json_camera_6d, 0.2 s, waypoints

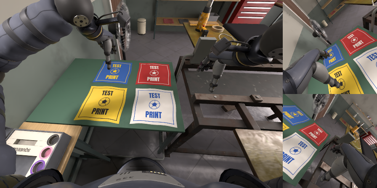R 248 -62 403, 0 62 79, -1 -79 62, 96, tips 15 -9 124, 21 102 125, 4 103 125, -12 103 122, -28 102 104. L -128 -153 448, 0 62 79, -2 79 -62, 96, tips 15 9 124, 21 -102 125, 4 -103 125, -12 -103 122, -28 -102 104. Base. Head 0 52. Camera 559, 0 -62 -79
{"right": {"position": [0.248, -0.062, 0.403], "rotation": [-1.000, 0.011, -0.008, -0.013, -0.787, 0.617], "gripper": 0.096, "thumb": [0.015, -0.009, 0.124], "index": [0.021, 0.102, 0.125], "middle": [0.004, 0.103, 0.125], "ring": [-0.012, 0.103, 0.122], "little": [-0.028, 0.102, 0.104]}, "left": {"position": [-0.128, -0.153, 0.448], "rotation": [1.000, 0.017, -0.013, -0.022, 0.787, -0.617], "gripper": 0.096, "thumb": [0.015, 0.009, 0.124], "index": [0.021, -0.102, 0.125], "middle": [0.004, -0.103, 0.125], "ring": [-0.012, -0.103, 0.122], "little": [-0.028, -0.102, 0.104]}, "base": [0.000, 0.000, 0.000], "head": [0.000, 0.907]}

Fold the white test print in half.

{"right": {"position": [0.235, -0.060, 0.419], "rotation": [-0.999, 0.031, -0.024, -0.039, -0.786, 0.617], "gripper": 0.075, "thumb": [0.015, 0.004, 0.124], "index": [0.021, 0.090, 0.125], "middle": [0.004, 0.091, 0.125], "ring": [-0.013, 0.091, 0.122], "little": [-0.028, 0.096, 0.106]}, "left": {"position": [-0.108, -0.137, 0.458], "rotation": [0.997, 0.066, -0.051, -0.083, 0.784, -0.615], "gripper": 0.074, "thumb": [0.015, -0.005, 0.124], "index": [0.021, -0.090, 0.125], "middle": [0.004, -0.091, 0.125], "ring": [-0.012, -0.091, 0.122], "little": [-0.028, -0.096, 0.106]}, "base": [0.000, 0.000, 0.000], "head": [-0.003, 0.907]}
